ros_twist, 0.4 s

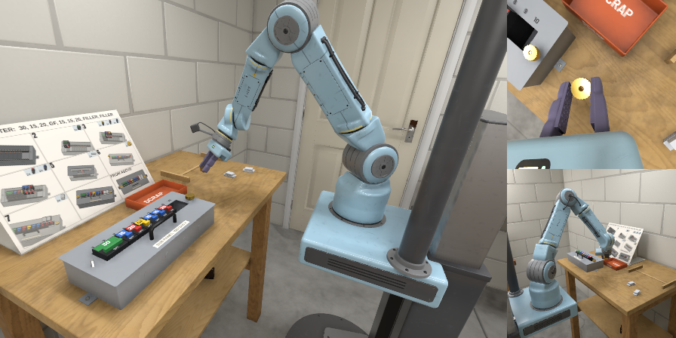R 545 109 1025, 38 47 -79, 78 -63 0, 25. Camera 104 747 1325, 35 -86 -37, -91 -40 6

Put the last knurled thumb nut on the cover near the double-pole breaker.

twist: {linear: {x: -0.010, y: 0.268, z: 0.001}, angular: {x: 0.00, y: 0.00, z: 0.49}}
gripper: {position: 0.000}
